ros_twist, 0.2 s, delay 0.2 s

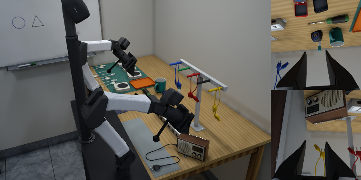R 370 -271 986, 77 11 -63, -10 99 5, 42. L 336 376 1002, 65 -11 -75, 10 99 -7, 42. Camera -144 -1137 1729, 28 84 -47, 94 -33 -3

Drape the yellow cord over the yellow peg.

finished: true
